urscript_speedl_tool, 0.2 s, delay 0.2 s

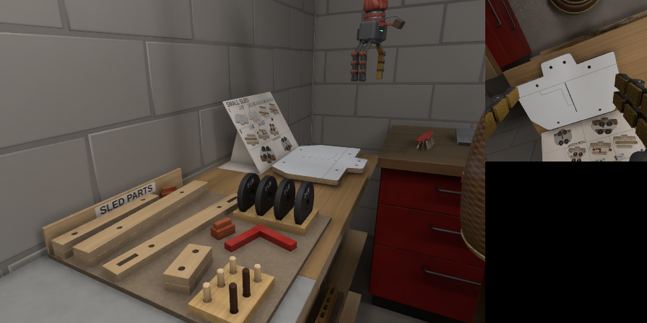R 418 61 1072, 0 100 0, -73 0 -68, 132. Base. Camera 390, -1 29 96, 100 3 0

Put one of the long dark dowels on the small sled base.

speedl(in_tool([0.000, 0.003, -0.002, 0.00, 0.00, 0.00]), a=5)
rq_move(0)
set_base([0.036, 0.032, 0.30])
